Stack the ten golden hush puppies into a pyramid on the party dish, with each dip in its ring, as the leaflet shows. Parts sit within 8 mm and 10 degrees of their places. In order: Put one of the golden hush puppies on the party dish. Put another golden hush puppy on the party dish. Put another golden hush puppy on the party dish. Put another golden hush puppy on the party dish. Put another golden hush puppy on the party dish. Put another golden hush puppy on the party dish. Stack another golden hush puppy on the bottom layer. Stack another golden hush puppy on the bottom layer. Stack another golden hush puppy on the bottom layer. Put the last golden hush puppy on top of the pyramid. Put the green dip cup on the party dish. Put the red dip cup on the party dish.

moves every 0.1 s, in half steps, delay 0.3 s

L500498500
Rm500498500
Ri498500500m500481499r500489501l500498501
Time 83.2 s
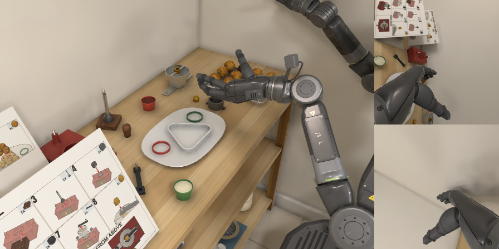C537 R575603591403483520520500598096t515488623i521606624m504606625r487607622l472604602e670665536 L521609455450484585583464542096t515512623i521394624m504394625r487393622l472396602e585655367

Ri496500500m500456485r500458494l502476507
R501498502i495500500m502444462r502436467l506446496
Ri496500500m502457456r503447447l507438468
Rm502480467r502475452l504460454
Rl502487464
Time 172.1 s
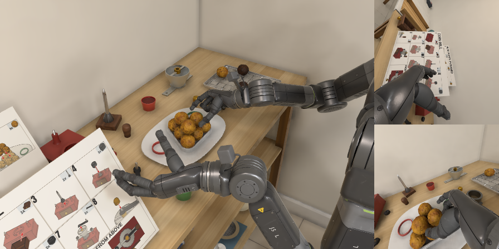C537 R508669489427565478471500596058t515497624i515597625m506543572r490540563l479539557e618666508 L476624389430485570569463562096t515512623i521394624m504394625r487393622l472396602e572684352

R541486602494536502500e527494519
R541488602494538502500e524494516
R542494604494538500500e521494514
R540496605496538499500e517494514
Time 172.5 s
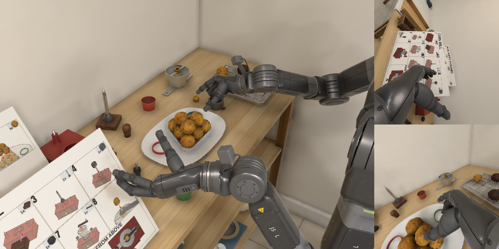C537 R515664507424564488486502599062t515495624i515599625m506543574r490540565l479539559e624663514 L476624389430485570569463562096t515512623i521394624m504394625r487393622l472396602e572684352

R540498605496538499500e514492512
R540500605496540501500e512492511
R539500603496540501500e508490512
R537504604496538501500e504490511
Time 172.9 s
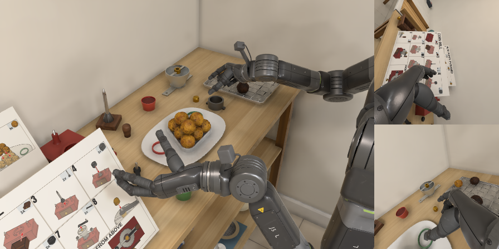C537 R522663528423563505511506599062t515495624i515599625m506543574r490540566l479539559e628662517 L476624389430485570569463562096t515512623i521394624m504394625r487393622l472396602e572684352

R535506604494538500500e499490511
R535510602494538500500e496490508
R535514602494538500500e492490507
R531518599496536501500e489490506
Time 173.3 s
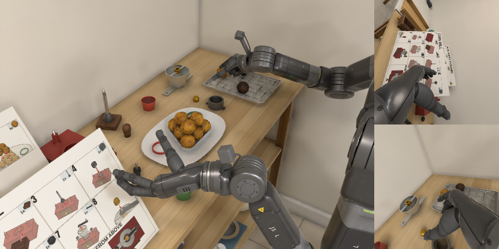C537 R530663549426563523536509593062t515495624i515599625m506543574r490540566l479539559e629660520 L476624389430486570569463562096t515512623i521394624m504394625r487393622l472396602e572684352

R526526588498528501500e491492505
R519530572498518501500e495494504
R511530547500510500500e498498501
R504524526
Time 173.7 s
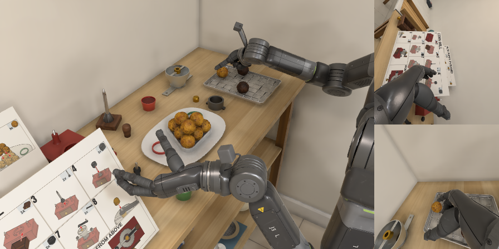C537 R537667570433564538558513581062t515495624i515599625m506543574r490540566l479539559e627658521 L476624389430485570569463562096t515512623i521394624m504394625r487393622l472396602e572684352

R501516508
hold
hold
hold
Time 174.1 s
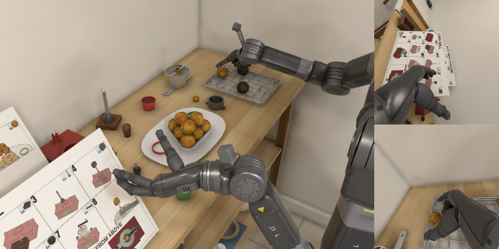C537 R538673579436564542563513577062t515495624i515599625m506543574r490540566l479539559e627658521 L476624390430486570569463562096t515512623i521394624m504394625r487393622l472396602e572684352

hold
hold
R499496498
hold
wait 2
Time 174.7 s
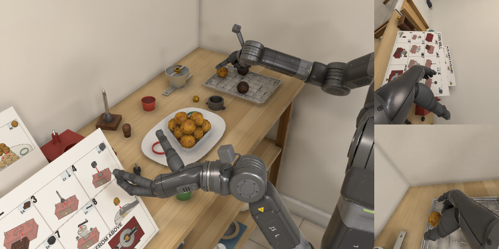C537 R538673579436564542563513577062t515495624i515599625m506543574r490540566l479539559e627658521 L476624390430486570569463562096t515512623i521394624m504394625r487393622l472396602e572684352

R496510501t500503500i500497500
R494524502t500509500i500491500
R492538502t500512500i500488500
R493540504t500512500i500488500
R493534504t500512500i500488500
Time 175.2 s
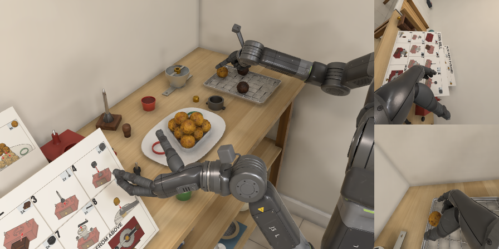C537 R538674579436564542563513577059t515496624i515597625m506543574r490540566l479539559e627658520 L476624389430485570569463562096t515512623i521394624m504394625r487393622l472396602e572684352

R495524504t500512500i500488500
R498512501t500511500i500488500
Rt500509500i500488500
Rt500509500i500501500
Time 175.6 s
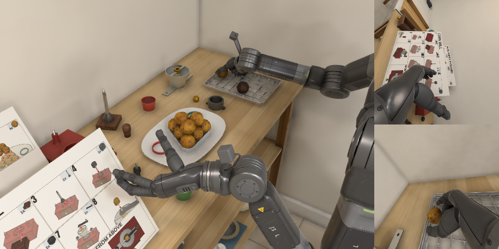C537 R536681580436564542563513577037t515511624i515582625m506543574r490540566l479539559e625660518 L476624390430486570569463562096t515512623i521394624m504394625r487393622l472396602e572684352

Rt500499500i501497500
Rt500503499i501493498m500500499r500500499l500500499
R500496500t500506499i501486498m500500497r500500497l500500497
R499482498t501509498l501500497
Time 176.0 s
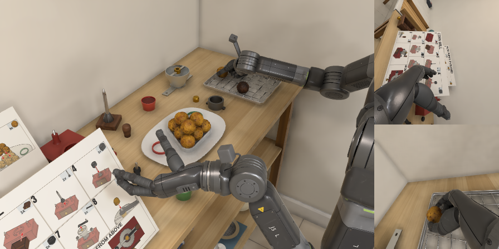C537 R536682580436564542563513577026t515519625i515576626m506543574r490540566l479539559e625660518 L476624390430485570569463562096t515512623i521394624m504394625r487393622l472396602e572684352

R497466490500498500500t501512498i501488498m500500497r500500497
R487454464500494500500t501513498i501488498m500500497r500500497l501501497e498494507
R477452434502488499500m500500497e496498501
R467456410502478499500m500500497r500500497e499504496
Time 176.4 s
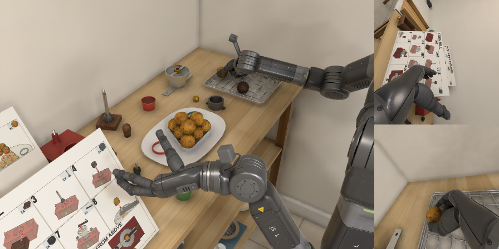C537 R536681580436564542563513577025t515517624i515573625m506543571r490540563l479539557e625660518 L476624390430486570569463562096t515512623i521394624m504394625r487393622l472396602e572684352

R464458400504470499500m500500497r500500497l500500498e504508492
R463462396504464499500e505508494
R463466396506462500500m500500497r500501498l500500498e501506496
R460468395506462500500e496504495
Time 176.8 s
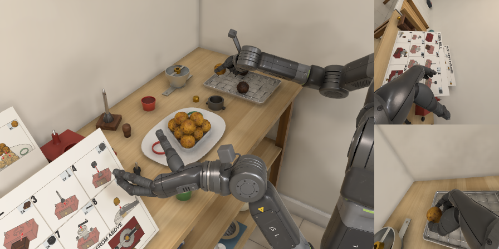C537 R531672566432564535554512583024t515518624i515572625m506543568r491540560l479540554e625660518 L476624389430485570569463562096t515512623i521394624m504394625r487393622l472396602e572684352

R460470395506462500500e491504492
R460468395504462499500m500501498r499501499l500501499e485502492
R460472395504462499500e481500492
R460472395504462501500e476500491
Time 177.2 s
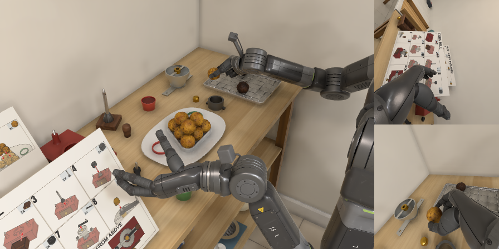C537 R523666545425563520532508594024t515518624i515572625m506543565r491541558l479540552e624661517 L476624389430485570569463562096t515512623i521394624m504394625r487393622l472396602e572684352

R460474393504462501500m500501499r500501499l500501499e474498490
R460476393504462499500e469498489
R460476393504462499500e466496486
R460482395506462498500e464496484
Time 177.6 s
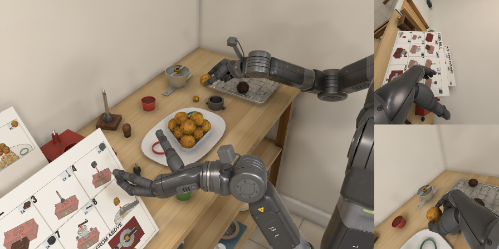C537 R516660523422563503507505600025t515518624i515572625m506544563r490541557l479541551e620661515 L476624389430486570569463562096t515512623i521394624m504394625r487393622l472396602e572684352

R461482397506464500500e463496482
R463490405504472501500e461498477
R470496417501482502500e464500474
R478506444500490500500
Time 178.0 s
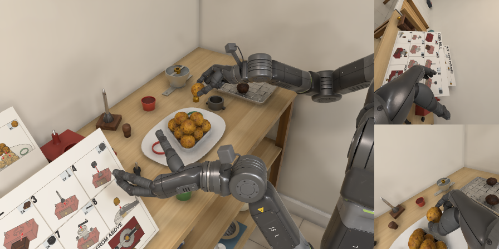C537 R508656502425564485482501598025t515518624i515572625m506545562r490542556l478542551e612660512 L476624389430485570569463562096t515512623i521394624m504394625r487393622l472396602e572684352

R489512466
R496508487
hold
hold
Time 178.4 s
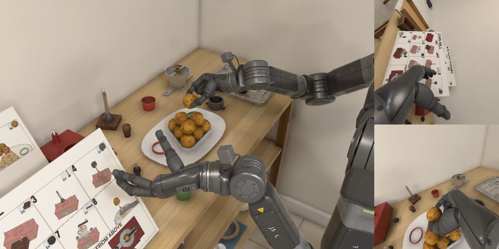C537 R502657486427564477470500596025t515518624i515572625m506545562r490542556l478542551e607661507 L476624389430485570569463562096t515512623i521394624m504394625r487393622l472396602e572684352

hold
hold
hold
R503498503
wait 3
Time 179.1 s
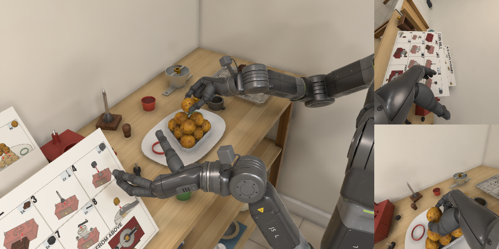C537 R502657485427564477470500595025t515518624i515572625m506545562r490542556l478542551e607661507 L476624389430485570569463562096t515512623i521394624m504394625r487393622l472396602e572684352

R501512502
R501522502
R503528501
R502522499
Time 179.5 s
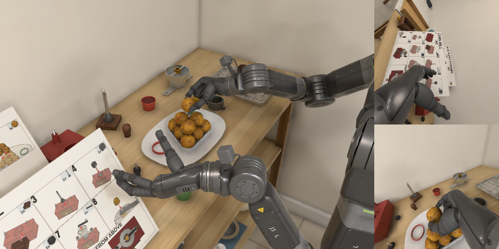C537 R502658485427564477470500595025t515518624i515572625m506545562r490542556l478542551e607661507 L476624389430485570569463562096t515512623i521394624m504394625r487393622l472396602e572684352

R501520502
R501514502
R501508502
hold
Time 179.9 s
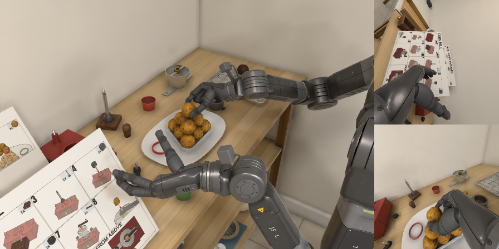C537 R502663485427564477470500595025t515518624i515572625m506545562r490542556l478542551e609663506 L476624389430485570569463562096t515512623i521394624m504394625r487393622l472396602e572684352

hold
hold
R503498501t500506499i501494499
R503496501t499500500i500499500
Rt500499500i500501500
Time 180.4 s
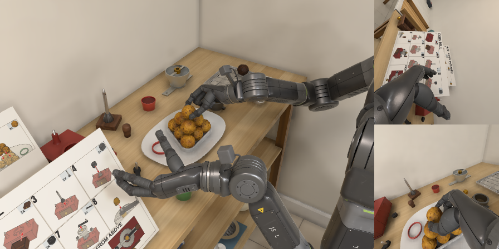C537 R502664485427564477470500595025t515518624i515572625m506545562r490542556l478542551e610664505 L476624389430485570569463562096t515512623i521394624m504394625r487393622l472396602e572684352

R501496502t500498500i500502500
Rt500498500i500502500
Rt500498500i500503500
R500496500t500493500i500509500m500499504r500499504l500499503
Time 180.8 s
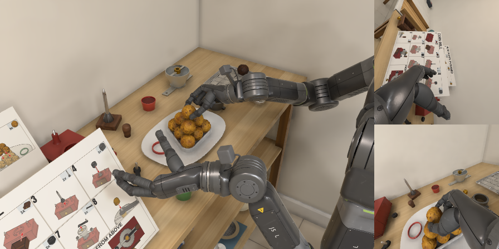C537 R502664486427564477470500595028t515516624i515574626m506545562r490542556l478542551e610664506 L476624389430485570569463562096t515512623i521394624m504394625r487393622l472396602e572684352

R500490500t500488500i500514500m500498507
R500476500t500484500i500517500m500499508r500497505l501498506
R501464496t500482500i500517500m500499507r500499505l500499503e485486507
R501456470500496500500i500513499m500500505r500500504
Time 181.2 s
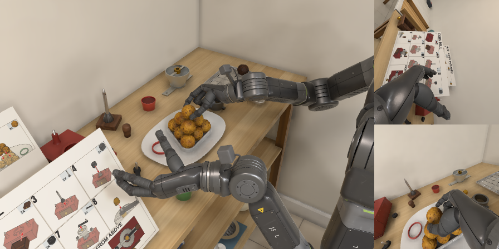C537 R502663485427564477470500595038t515510625i515583626m506544566r490541559l478541553e609664505 L476624389430485570569463562096t515512623i521394624m504394625r487393622l472396602e572684352

R500458441500490500500r500501503l500500502
R499474410500482500500r500500502
R498496396500478500500m500500501r500500502e475506468
R498516389500476500500l500500502e481510466
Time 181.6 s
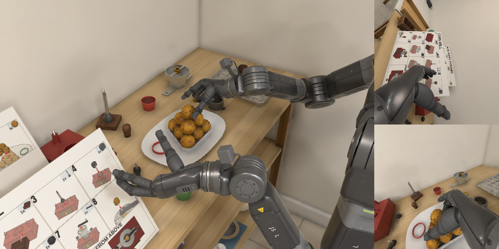C537 R502656480428564475468500595064t515492624i515599626m506543573r490540564l478540556e605661505 L476624389430485570569463562096t515512623i521394624m504394625r487393622l472396602e572684352

R498526389500474500500e485512465
R497534392500474500500e488514462
R496538394498474501500e490514461
R496542396498474501500e492514461
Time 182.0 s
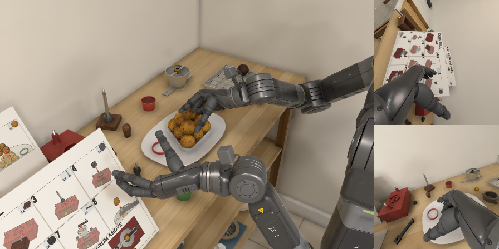C537 R501658458432565464453500588063t515492624i515597626m506543574r490540566l478539559e601663498 L476624389430485570569463562096t515512623i521394624m504394625r487393622l472396602e572684352

R496546401500476500500e492514463
R496548413500478500500e495512464
R495544430500484500500e496510468
R498536453e500510475
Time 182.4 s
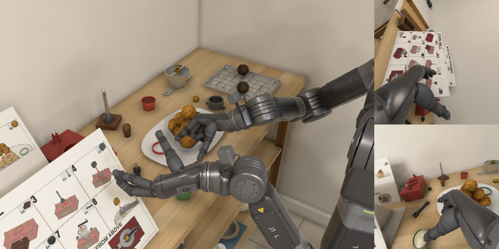C537 R501666437440564453439500579063t515492624i515597626m506543574r490540566l478540559e599666490 L476624389430485570569463562096t515512623i521394624m504394625r487393622l472396602e572684352

R498528473
R499516492
hold
hold
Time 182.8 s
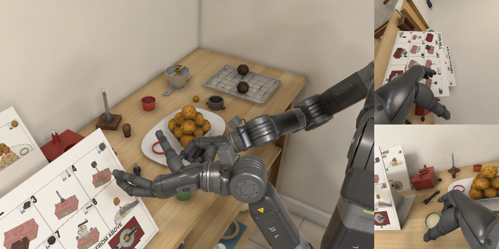C537 R500674426443565449433500574063t515492624i515597626m506543574r490540566l478540559e598668484 L476624389430485570569463562096t515512623i521394624m504394625r487393622l472396602e572684352

R501498502500498500500
hold
hold
R498510501t500506500i500500499
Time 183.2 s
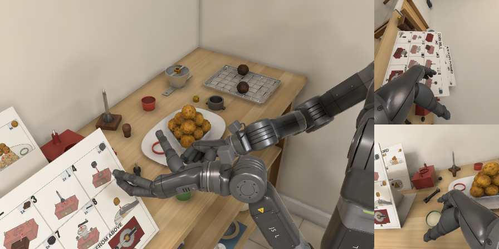C537 R500675425443565449433500574063t515492624i515597626m506543574r490540566l478540559e599668484 L476624389430485570569463562096t515512623i521394624m504394625r487393622l472396602e572684352

R495524497t500511500i500494499
R494538495t500512500i500494499
R494540494t500511500e505508490
R496534495t500511500i500494499e501502497
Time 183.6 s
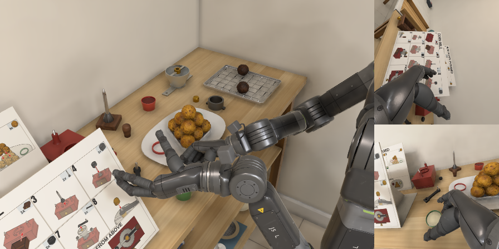C537 R499677425444565449433500574056t515498625i515595627m506543574r490540566l478540559e599668484 L476624389430485570569463562096t515512623i521394624m504394625r487393622l472396602e572684352

R497522497t500511500i500489500e495496504
R498510501t500510500i500488500e495494504
Rt500510500i500488500e496498501
Rt500509500i500488500
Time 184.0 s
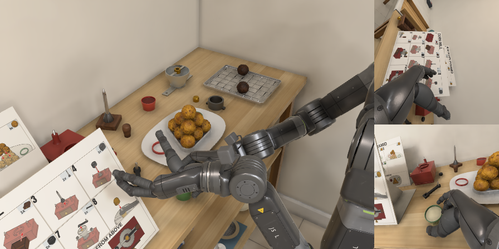C537 R498684424444565449432500574038t515511625i515585625m506543574r490540566l478540559e599669483 L476624389430485570569463562096t515512623i521394624m504394625r487393622l472396602e572684352

Rt500499500i500498500
Rt500503499i501494499m500500499r500500499l501500499
R501496502t501508498i502490498m500500497r500500497l501500497
R503482501t501511498e488488510
R505462503498502501500t501514498i501488498m500500497r500500497e486482515
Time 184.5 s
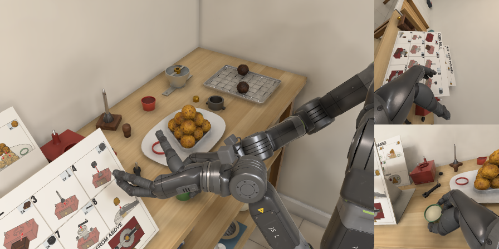C537 R498685424443565449433500574031t515515625i514578626m506543574r490540566l478540559e599669483 L476624389430485570569463562096t515512623i521394624m504394625r487393622l472396602e572684352

R521440512498504501500m500500497r500500497l501500498e491484519
R540426527500508500500m500500497l501501498e503492524
R563428545500514500500m500500497r500500497l500501498e518502530
R576438560500522500500m500500497r500500497l500500498e529508533
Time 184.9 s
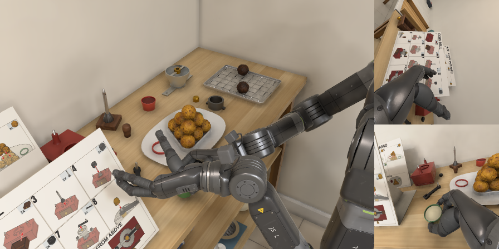C537 R499678424443564449434500575029t515516624i515577625m506543570r490540562l479540556e597666486 L476624389430485570569463562096t515512623i521394624m504394625r487393622l472396602e572684352

R582454573500526500500e540512533
R580464581500526500500m500500497r500501497l500500498e545512536
R575474592500526500500e551510541
R567480598500528500500
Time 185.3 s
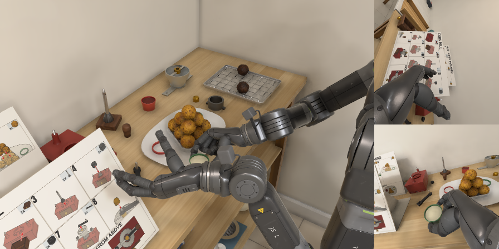C537 R513666435437564457444500583029t515516624i514577625m506543567r491540559l479540553e603667492 L476624389430485570569463562096t515512623i521394624m504394625r487393622l472396602e572684352

R554488605500528500500m500501498r499501499l500501499
R543492610500528500500
R526498615500528500500
R512500618500528500500m500501499r500502499l500501499
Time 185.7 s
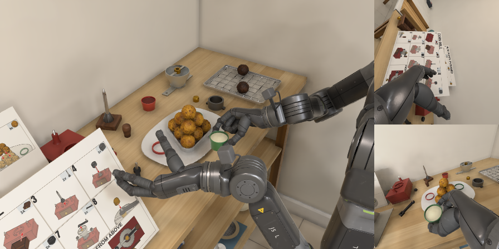C537 R526662454430564469459500591029t515516624i514577625m506544564r490541557l479541552e613669500 L476624389430485570569463562096t515512623i521394624m504394625r487393622l472396602e572684352

R495506617500526500500
R479510614500526500500e519482532
R464514610500528500500e501482523
R452518606500528500500e485484513
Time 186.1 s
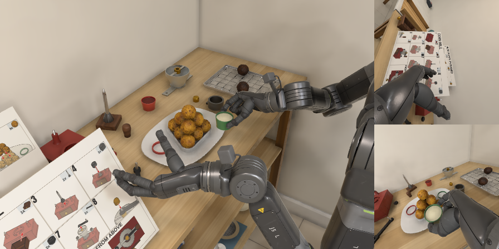C537 R528662477425564482476500597030t515516624i514577625m506545563r490543556l478542551e623669507 L476624389430485570569463562096t515512623i521394624m504394625r487393622l472396602e572684352

R440524597500528500500e473488500
R434528588500524500500e465490494
R435534573500520500500e463492491
R446540555502512499500
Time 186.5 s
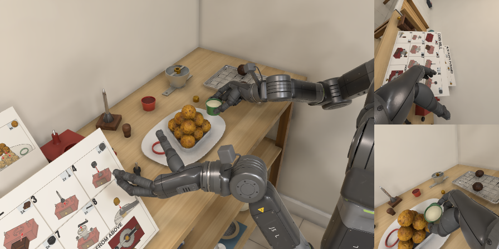C537 R519666498424564496495501600030t515516624i514577625m506545562r490543556l478542551e621665511 L476624389430486570569463562096t515512623i521394624m504394625r487393622l472396602e572684352

R464536532502506499500
R480530517
R493516504
hold
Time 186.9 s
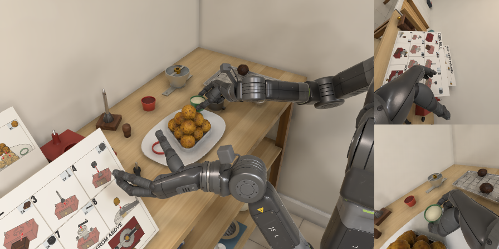C537 R508674511424565503504500600030t515516624i514577625m506545562r490543556l478542550e615664509 L476624389430486570569463562096t515512623i521394624m504394625r487393622l472396602e572684352

hold
hold
hold
hold
hold
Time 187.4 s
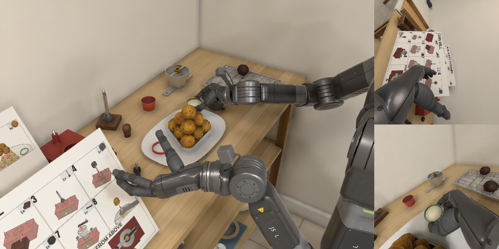C537 R507676511424565504504500600030t515516624i514577625m506545562r490543556l478542550e615665508 L476624389430485570569463562096t515512623i521394624m504394625r487393622l472396602e572684352

hold
R501510497
R501522497
R502528499
R503522501
R503518501
R502514499
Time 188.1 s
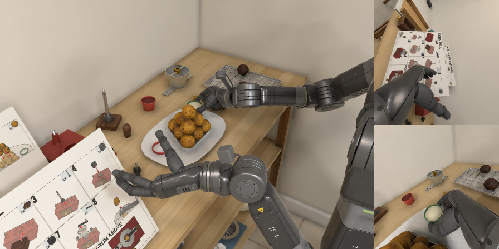C537 R507680511424565503504500600030t515516624i514577625m506545562r490543556l478542550e616666507 L476624389430486570569463562096t515512623i521394624m504394625r487393622l472396602e572684352

R500508500
hold
R501500502
hold
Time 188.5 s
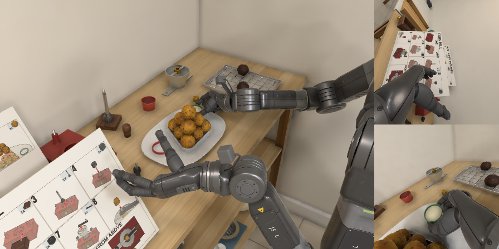C537 R507683511424565504504500600030t515516624i514577625m506545562r490543556l478542550e617667506 L476624389430485570569463562096t515512623i521394624m504394625r487393622l472396602e572684352

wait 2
Rt500509499i501491499
R501496502t500503500i500497500
Rt500499500i500501500
Rt500499500i500501500
R502498499t500498500i500502500
Rt500498500i500502500e499496504
R502496499t500495500i500506500m500499502r500499501l500499501
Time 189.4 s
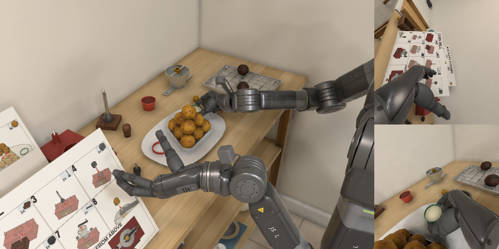C537 R507683511424565504504500600032t515514624i514578625m506545562r490543556l478542550e617667506 L476624389430485570569463562096t515512623i521394624m504394625r487393622l472396602e572684352

R501490502t500490500i500511500m500499506r500499502l501497503
R501478504t500490500i500511500r500498506l500499504
R503460510i501508500m500500506r500499504l501498504
R501436523501500502500i501503500m500500506r500497504l501499505
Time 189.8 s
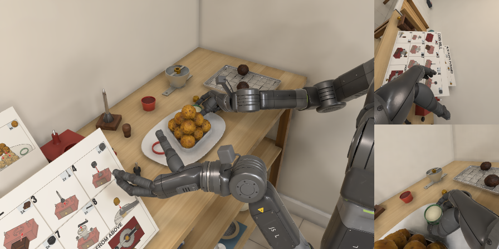C537 R507682511424565504504500600040t515509624i514584625m506544565r490542557l478541552e617666507 L476624389430485570569463562096t515512623i521394624m504394625r487393622l472396602e572684352

R498416539r500499505l501499504e487468531
R500402552499500503500m500500504l500500504e487460540
R509394556499500504500l500500502e495456544
R526394555r500500502e507460542
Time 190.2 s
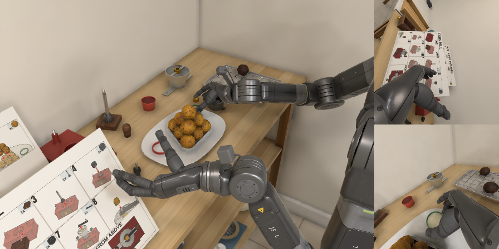C537 R507671515423564504505500600051t515502624i515592625m506544572r490540562l479539557e615663510 L476624389430485570569463562096t515512623i521394624m504394625r487393622l472396602e572684352

R542396547499500504500r500500501e518464543
R560404538499500504500e530470543
R576412528501500504500e542474541
R589422522501500504500e554476539
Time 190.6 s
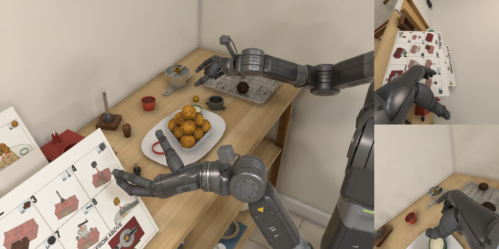C537 R511651525422562503505500600051t515502624i515592625m506544574r490540566l479539559e616655519 L476624389430485570569463562096t515512623i521394624m504394625r487393622l472396602e572684352

R595430516501500504500e561478535
R588444514499500504500e562480531
R578452515
R557466515
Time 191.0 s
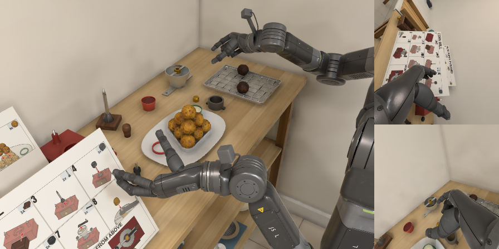C537 R528635530420560504505500600051t515502624i515592625m506544574r490540566l479539559e626650527 L476624389430485570569463562096t515512623i521394624m504394625r487393622l472396602e572684352

R536476514
R515488508
R505494503
hold
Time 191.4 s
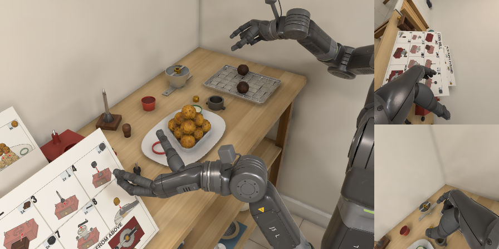C537 R540627533419559504505500600051t515502624i515592625m506544574r490540566l479539559e635647531 L476624389430485570569463562096t515512623i521394624m504394625r487393622l472396602e572684352

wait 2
Li499500500m500507500r500502500
Li497500500m500533494r500520501l501508504
Li495500500m501556473r501552487l503537506
Li495500500m502552456r502563458l507561486
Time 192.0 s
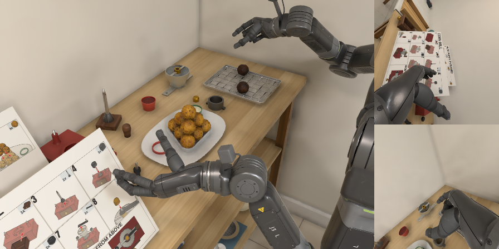C537 R541627533419559504505500600051t515502624i515592625m506544574r490540566l479539559e635647531 L476624389430485570569463562096t515512623i521394624m504395625r487393622l472396602e572684352

Lm502530460r502544447l507556457
Lm501509477r502516459l505528452
Lm501503491r501502485l501504470
Lm500501494r500500498l500499493
